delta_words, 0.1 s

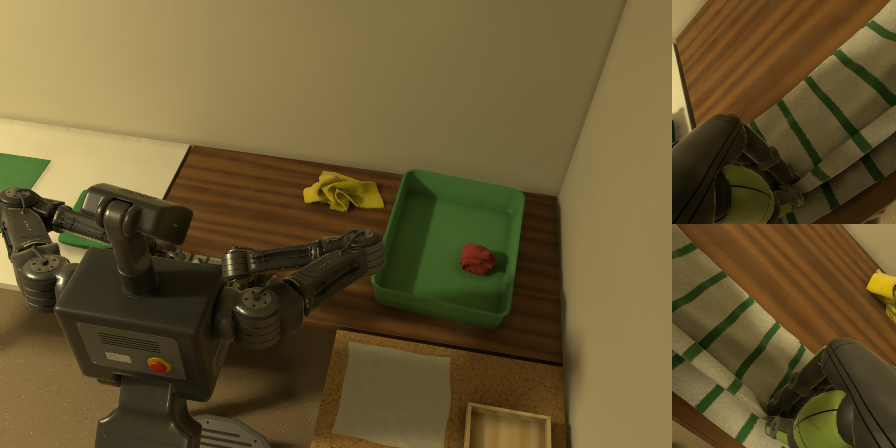R -202 1444 1131, 1 100 -8, 11 8 99, 0, tips 14 36 125, 21 50 126, 4 52 126, -12 47 122, -28 49 110. L -414 1446 1178, -7 99 -13, -27 -14 -95, 0, tips 16 -39 125, 22 -52 126, 4 -51 126, -13 -47 121, -28 -49 109. Base. Camera 2248, 2 72 69, 100 -2 0

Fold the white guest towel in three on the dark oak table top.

R left 1 near 4 tipnear 1 open 2t501498499i500510501m500509499r500511500l499512501 L near 3 open 4t500505499i499490501m500490500r499486501l499488501 B500500500
